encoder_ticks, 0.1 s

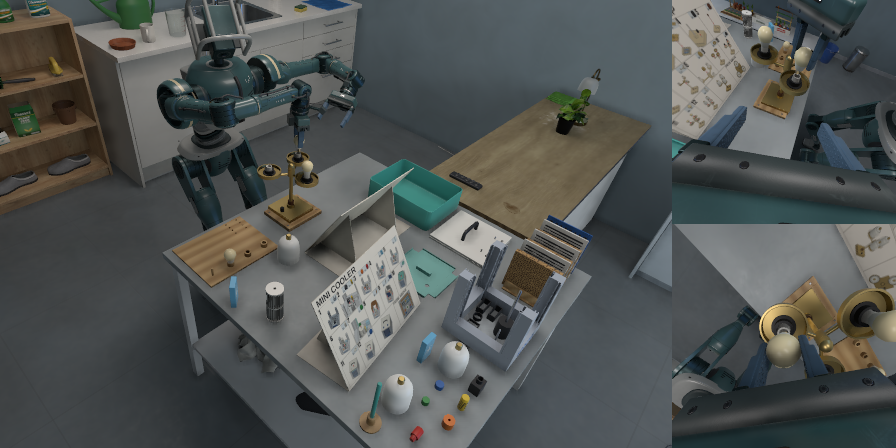R joints 105 2 -89 85 106 -93 -159, 401 71 284, -1 -1 -100, 89 -47 0, 40. L joints 67 87 -59 111 -41 68 -62, 394 263 309, 14 -81 -57, -99 -17 0, 99. Torso joints 367. Base. Camera 1527 -1063 1193, -48 61 -63, 74 67 8
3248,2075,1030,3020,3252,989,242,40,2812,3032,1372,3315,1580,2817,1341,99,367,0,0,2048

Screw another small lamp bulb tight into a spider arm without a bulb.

3241,2075,1026,3024,3245,995,244,30,2812,3032,1372,3315,1580,2817,1341,99,367,0,0,2048
